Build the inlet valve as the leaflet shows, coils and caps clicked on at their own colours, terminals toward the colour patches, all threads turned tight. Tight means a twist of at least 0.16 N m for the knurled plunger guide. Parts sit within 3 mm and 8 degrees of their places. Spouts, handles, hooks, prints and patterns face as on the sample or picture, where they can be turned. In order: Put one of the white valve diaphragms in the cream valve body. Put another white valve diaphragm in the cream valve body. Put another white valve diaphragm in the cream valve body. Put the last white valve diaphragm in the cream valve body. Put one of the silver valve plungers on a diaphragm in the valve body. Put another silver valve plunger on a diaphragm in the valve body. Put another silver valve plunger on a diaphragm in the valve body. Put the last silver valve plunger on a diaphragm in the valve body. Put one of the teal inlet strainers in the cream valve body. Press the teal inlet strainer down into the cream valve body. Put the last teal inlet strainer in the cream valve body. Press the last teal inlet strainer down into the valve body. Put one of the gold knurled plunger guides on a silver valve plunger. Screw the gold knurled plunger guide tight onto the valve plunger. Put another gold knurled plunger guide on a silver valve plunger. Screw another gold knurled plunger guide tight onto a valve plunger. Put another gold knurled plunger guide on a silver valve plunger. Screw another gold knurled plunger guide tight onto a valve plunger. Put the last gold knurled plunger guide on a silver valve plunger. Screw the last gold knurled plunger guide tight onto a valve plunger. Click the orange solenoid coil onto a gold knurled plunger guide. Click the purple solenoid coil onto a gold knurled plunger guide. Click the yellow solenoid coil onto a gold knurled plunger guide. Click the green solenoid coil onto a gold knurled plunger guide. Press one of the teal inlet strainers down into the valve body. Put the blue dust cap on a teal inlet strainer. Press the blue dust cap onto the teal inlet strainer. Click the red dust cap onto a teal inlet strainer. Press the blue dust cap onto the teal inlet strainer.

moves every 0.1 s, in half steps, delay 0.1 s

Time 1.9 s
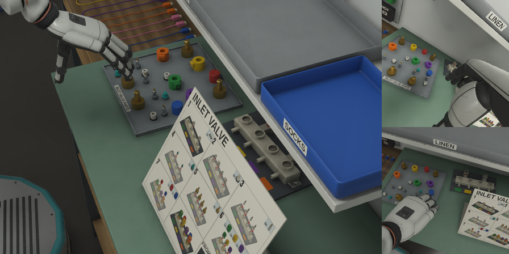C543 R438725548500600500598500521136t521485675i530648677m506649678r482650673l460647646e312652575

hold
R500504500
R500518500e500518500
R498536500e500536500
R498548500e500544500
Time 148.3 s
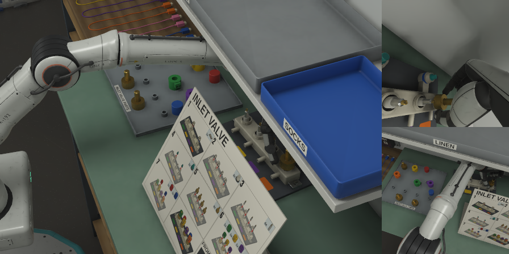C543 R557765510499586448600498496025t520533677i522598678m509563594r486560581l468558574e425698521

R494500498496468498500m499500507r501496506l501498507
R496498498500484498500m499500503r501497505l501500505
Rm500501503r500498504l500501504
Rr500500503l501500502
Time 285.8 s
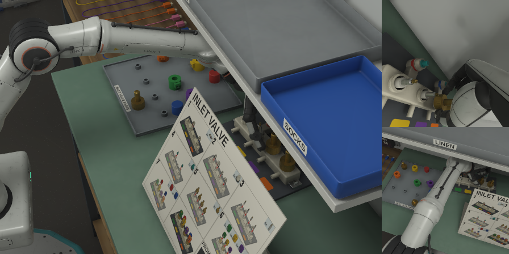C543 R550766524517581444596499528024t521535676i522596678m509564589r486561579l469559572e411685521

R490498496494448496500m500499508r500497509l500498504
R494498496498468496500m500500509r500497509l501497508
Rt501500500i500501500m499500508r500500503l500499505
R498498498502498500500m499499507r500500503l500500504
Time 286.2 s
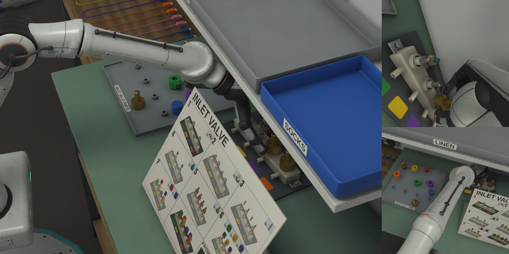C543 R549766524533578447586499552024t521534676i521598678m509563599r486557589l469556579e406681518

Rr500500503l500500502
Rm500500502l501500502
Rt500501500m500501502r500500503l501499503
Rt500504500i500496500
Rm500500501
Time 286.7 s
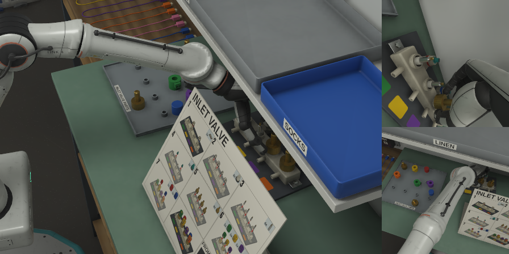C543 R549766524533579448586498552024t521535676i522599678m509562605r486557592l470556583e405681517

Rt500503500i500496500
Rt500503500i500496500
Rt500498500i500496500
Ri500496500
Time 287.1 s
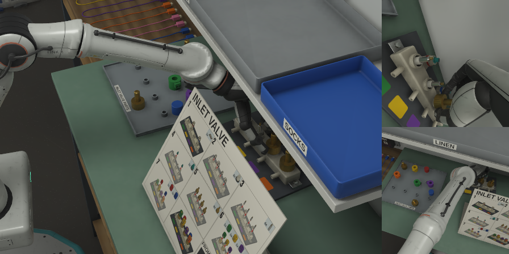C543 R549766524533579448586498552018t522538676i522594678m509562605r486557593l470555584e405681517

Ri500495500
Rt500505499i500495498m500500499
R498500498t501513498i501489497m500500496r500500496l501501497
Rt501519496i502483495m500499495l501501496
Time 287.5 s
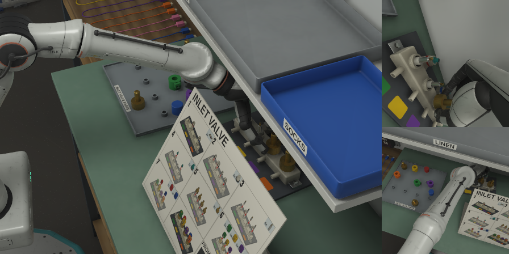C543 R549766524533579448586498552017t521538676i522591678m509562605r486557593l470555584e405681517

Rm500500495r500500496
Rt501517496i502482495m500500495r500500496l501501496
Rm500500496r500500496
R498498498500498500500m500500496r500501496l500501497
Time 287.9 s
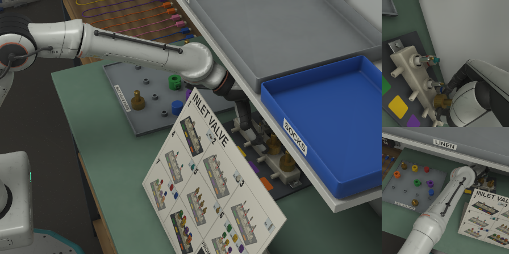C543 R549766524533579448586498552015t521540676i521590678m509562598r486557587l470557579e405681517

R498498498500496500500m500500496r499501496l500500497
Rm500500496r499501496l500501497
R500498498504510502500m500500496r500501496l500501497
R502498500506526502500
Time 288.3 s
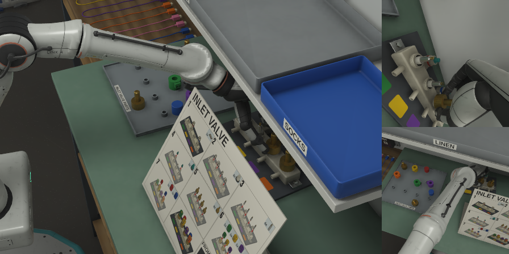C543 R549766524533579448585498552015t521540676i521591678m509562593r486558582l469558575e405681517

R506498500508546504500m500501497r500502498l500501498
R508496500510562504500
R508496498512568501500m500502498r499502499
R508496496512570499500
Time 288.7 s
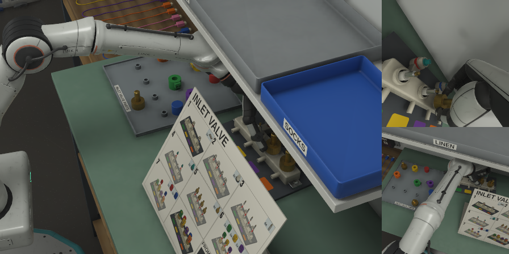C543 R550766524511584447599498517015t520540676i521590678m509563589r486560580l469559573e412686521

R508496494510568500500
R506496494510564498500
R504498494510556496500
R502498496506542498500
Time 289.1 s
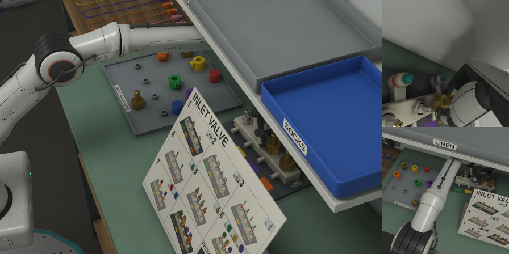C543 R550766524487589457594497467016t520540676i521590678m509564588r486561580l469559572e425700528

R500498496502526500500
R498498498500512500500
hold
hold
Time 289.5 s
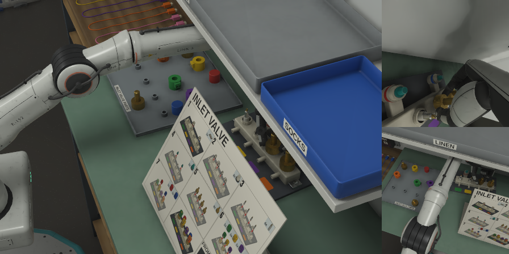C543 R550766524481590462587497451016t520540676i521590678m509564588r486561580l469559572e432711530

Rt502512497i502488496
R498498498500498500500t501504499i501496499
R496498500496480502500t500499500i500501500
R496498502492460502500t500499500i500501500
R492500504490446502500t499498500i500502500
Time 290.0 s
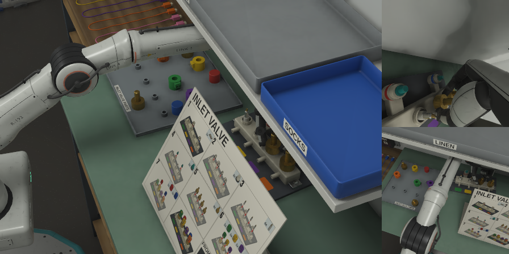C543 R550766524484589457592498460019t521538676i521592678m509564588r486561580l469559572e428704529

R490500504488436503500t499498500i500502500
R490500502488432501500t500496500i500506500m500500503r500499502l500499502
R488500501490428498500t500496500m500498509r500496505l501497504
R486500501490426496500t501498500m500497511r500497509l500499504
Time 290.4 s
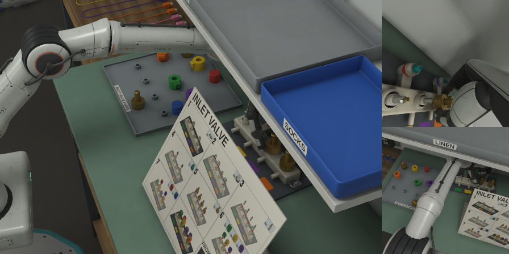C543 R550766524501584446600498500023t520535676i521596678m509564589r486560580l469559573e418692525

R486498499490434496500t501501500m499499510r500499506l501498507
R490500498492446496500m499500507r500500503
R494500498498466496500t500501500i500499500m500500503r500500503l500500504
Rm500500503l501500503
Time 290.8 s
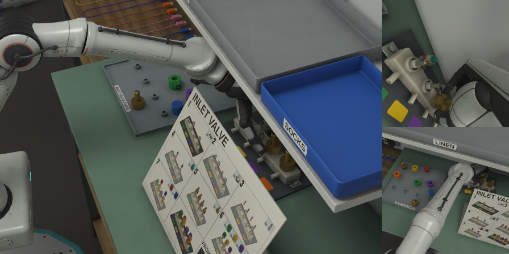C543 R549766524529579446588499547025t521534676i522600678m509561602r486557588l469556581e407682518

Rr500500503
Rm500501502r500500503
Rt500501500i500498500l500500501
Rt500504500i500495500r500500502
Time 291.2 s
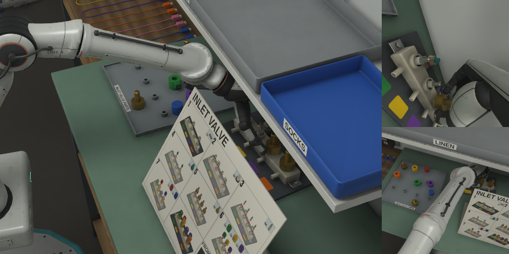C543 R549766524533579448586498552024t521534676i522599678m509561605r486557592l470556584e405681517

Ri500495500
Rt500504500i500495500
Rt500499500i500495500
Ri500494500
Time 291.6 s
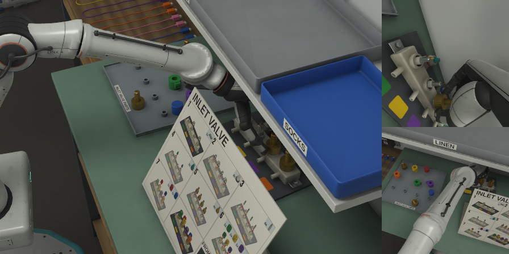C543 R549766524533579448586498552019t521537677i522594678m509562605r486557594l469556584e405681517

Rt500505499i500495498m500500499r500500499
Rt501513497i501489496m500500496r500500496l501500497
Rt501517496i502484495m500499495l501501496
Rm500500495r500500496
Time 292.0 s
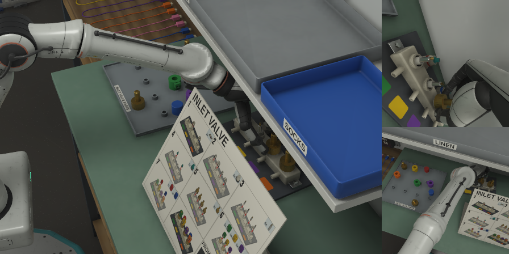C543 R549766524533579448586498552017t521539676i522591678m509562602r486557591l470556582e405681517

R498496498500498500500t501511498i502489497m500500495r500500496l501501496
R498496498500496500500t501507499i501493498m500500496r500500496
Rm500500496r500501496l500501497
R500498500502510502500m500500496r500501496l500501497
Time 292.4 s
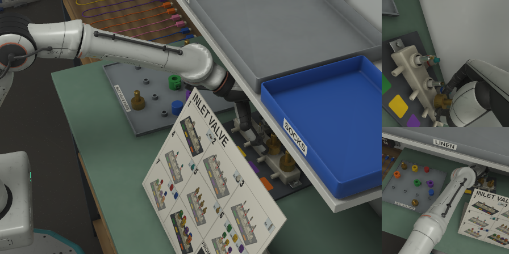C543 R549766524533579449585498553017t522538676i522592678m509562597r486557586l470557578e405681517

R502498500504526502500m500500496r500501496l500501497
R506496500508546504500m500500496r500501496l500501497
R508494500512560503500t501509498i501491498m500501496l500501497
R508496500512568501500t501511498i501489498r499502498
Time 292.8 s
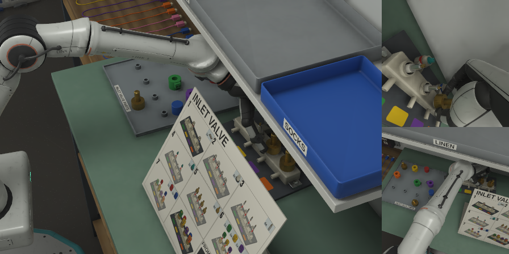C543 R550766524514583447597498523017t521538676i522591677m510562591r486558581l469559573e412686521

R508496498512570499500t502513497i502488497m500502498
R508496496510568498500t502515496i502486496r499502499
R506496496510566498500t503517496i502485496
R504496496508556498500t503518495i502484495
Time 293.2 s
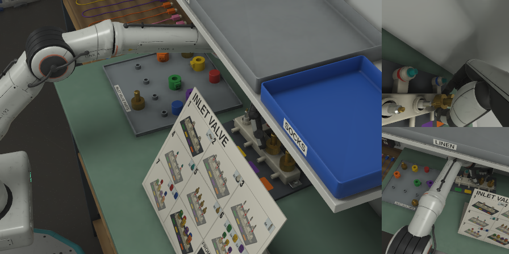C543 R550766524492588453597497478017t520539676i522590677m510564589r486560580l469559572e421696526

R502496496506542498500
R500498498504528498500
hold
hold
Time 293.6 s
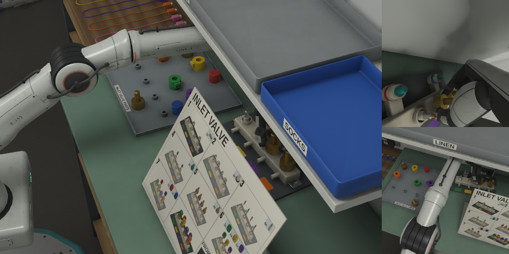C543 R550766524482591462587497451017t520539676i522590677m510564589r485561580l469559572e431710530

Rt504515497i501487497r500501499
Rt504512497i501490497
Rt502506499i501495499
R498498500500502500500t499500500i501499500r500499500
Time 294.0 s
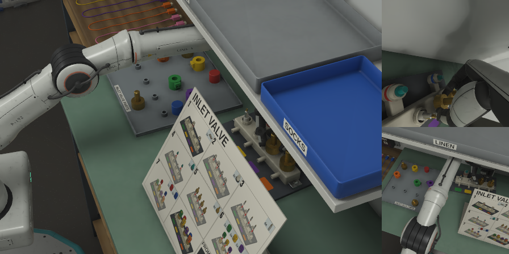C543 R550766524481590461587497452017t521539676i522591678m510564589r486561579l469559572e432710530

R498498500498490500500t499499500i501500500
R496498502494468502500t499498500i500501500
R494498502490450504500t500498500i500502500
R492498504488440503500t500497500i500502500
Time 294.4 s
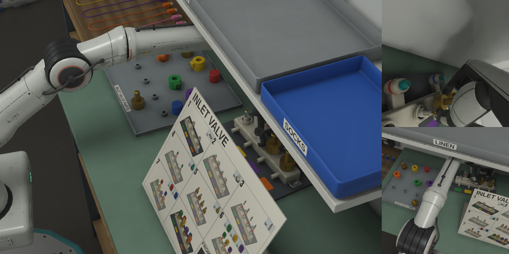C543 R550766524486588456594498465021t520536676i522593678m510564589r486560580l469559572e429706530

R490500502488434501500i500502499
R488500501488430499500m500499502r500500501l500499501
R486500499488426499500t501500500i500503500m500499508r500498506l501498505
R486500499490430496500i499503501m500497510r500498505l500498504
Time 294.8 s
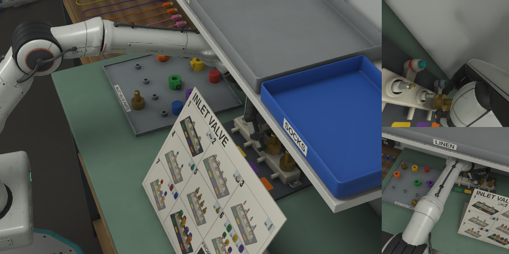C543 R550766524510583444599498515024t520534676i522596677m510564590r486560581l469559573e416690524

R488500499494442496500m499498510r500498509l501498508
R492498496496460496500t501500500m499500507r500499507l500499505
R496498496500480498500m499501505r500500506l500500504
R498498496r500500503l501500502
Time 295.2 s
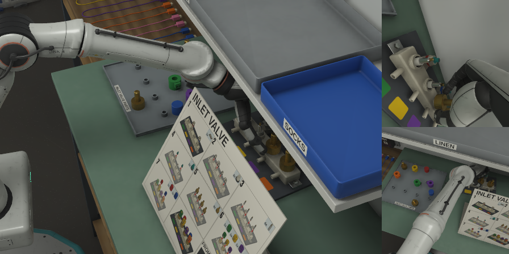C543 R549766524533578447586499551024t521534676i521599678m509561602r486557591l469556581e406681518

Rm500500502r500500502l501500502
Rm500500502l501500502
Rt500504500i500494500r500500501l500499502
hold
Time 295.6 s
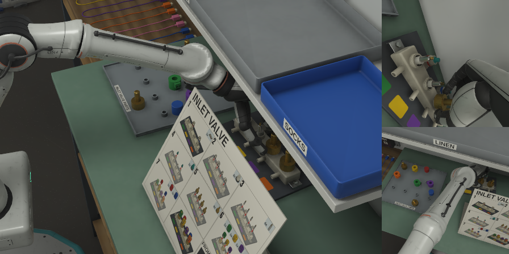C543 R549766524533579448585498552024t521534676i521599678m509561605r486557593l470556584e405681517

Rt500504500i500494499
Rt500499500i500494500
Rt500502499i500496499
Rt501510498i501489497m500500497r500500497l501501497
Rt501518496i502484495m500500495r500500496l501501496
Rt501518496i502482495r500500496
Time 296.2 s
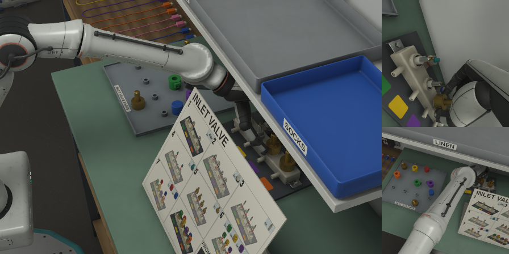C543 R549766524533579448585498552018t521538676i522592678m509562605r486557593l470555584e405681517

Rt501518496m500500495r500500496l501501496
Ri503482495m500500496r500500496
R498498500500498500500m500500496r500501496l501501497
R498498500500496500500m500500496r500501496l500501497
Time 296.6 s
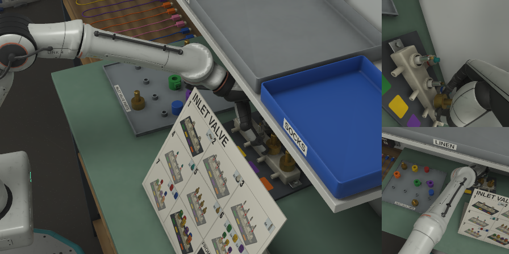C543 R549766524533579448586498552017t521539676i521592678m509562598r486557587l470557578e405681517

R498498500500504500500m500500496r500501496l500501497
R502498500504520502500m500500496r499501496l500501497
R504496502508538504500m500501496r499501497l500501497
R506496502510554504500
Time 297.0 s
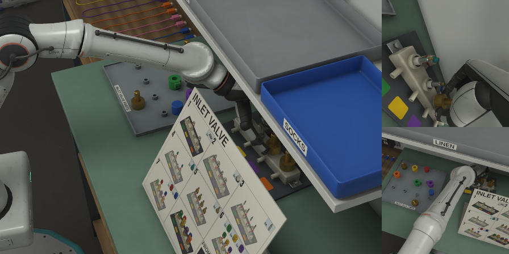C543 R549766524529580448588498547016t520539676i522592678m509562593r486558582l470558575e407682518

R508496500510566502500t503518495m500502498r500502498l500501499
R508496498512570501500
R508496498512570499500
R508496496510568498500
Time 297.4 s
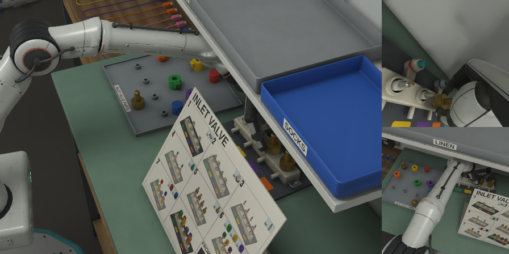C543 R550766524503586449600498503018t520539676i522591678m509564589r486560580l469560573e417690524

R506496496510562498500
R504496496508550498500
R500496498504534498500
R500496500500518498500
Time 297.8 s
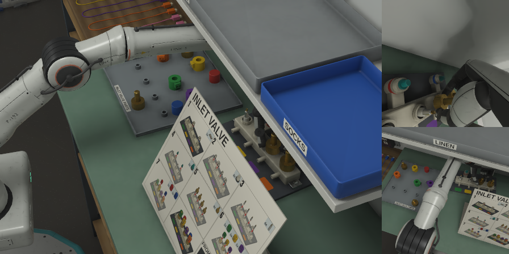C543 R550766524484590460591498458018t520538676i522591678m509564589r486560580l469560572e429706529

R498498500t505519495r499501499
hold
hold
Rt503512497i501489497
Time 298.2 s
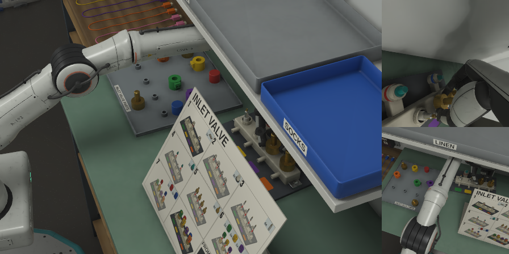C543 R550766524481590461587497451018t520539676i522591678m509564589r485561579l469560572e432710530

R498496500500498500500t500503499i500497499
R498496502496482502500t500499500i500501500
R496498502494462502500t500499500i500501500
R492498504490446502500t500499500i501501500
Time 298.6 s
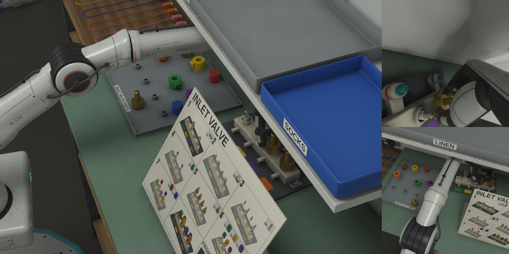C543 R550766524483589459590497456020t520537676i522593678m509564589r485561579l469560572e430708530

R490498502488438503500t500498500i501502500
R490500502488432501500t500497500i500503500
R488500501490428498500t500498500i499503500m500499503r500499502l500499502
R486500499490426498500t501500500i499503500m500499508r500498506l501497504
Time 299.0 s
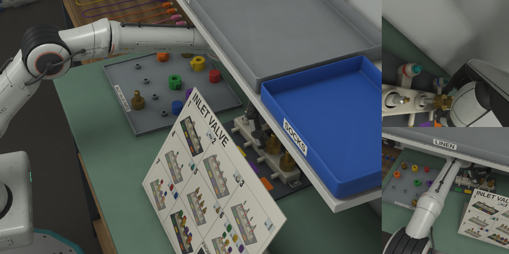C543 R550766524502584446600498501024t520535676i522595678m509564589r485561579l469560572e418692525

R488500497490434496500t501500500m500499508r500499505l501497508
R490500496494448494500m500501506r500498509l500499505
R494500496498468496500m500501505l500500504
Rm500500503r500499506l501500502
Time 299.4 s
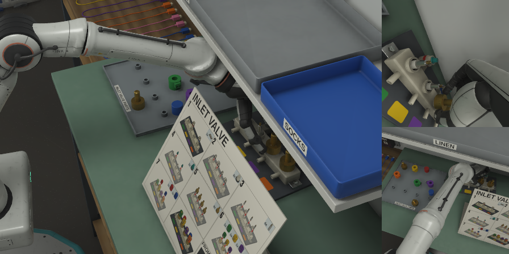C543 R549766525530579446588499547025t521534676i521599678m509563598r486558587l469557579e407682518

Rm500500503l501500502
Rm499500503r500500502l501500502
R498498498500500500500t501501500i500498500m499499504l501499503
Rt501504500i500495500m500499503r500500501
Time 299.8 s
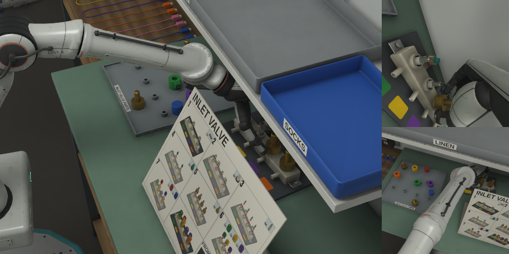C543 R549766524533579448586498552025t521534676i522599678m509563602r486557593l469557582e406681517

hold
Ri500495500m500500501
Rt500498500i500495500
Ri500495500
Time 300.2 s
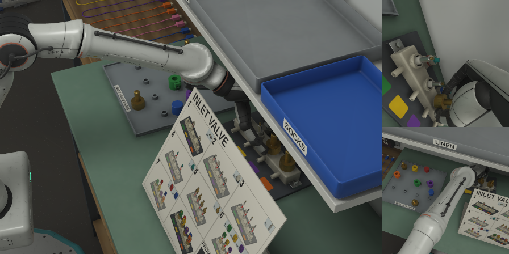C543 R549766524533579448586498552020t522537676i522594678m509562605r486557594l470556584e406681517

Rt500504499i500495498r500500499
Rt501512498i501489497m500500496r500500496l500500497
Rt501518496i502483494l501500496
Rt501517496i502482495m500500495r500500496l501501496
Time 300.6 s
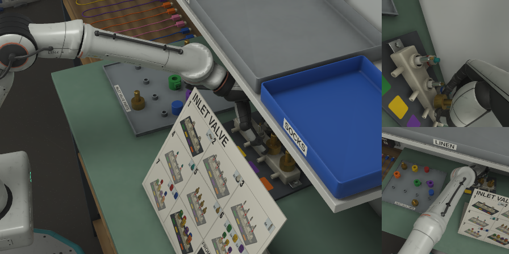C543 R549766524533579448586498552017t521538676i522591678m509562602r486557591l470556582e406681517

R498498498500498500500t502517496i503482495m500500495r500500496l501501496
Rr500501496
R498498498500498500500m500500496r500501496l501501497
R498498500502510502500t501517496m500500496r500501496l500501497
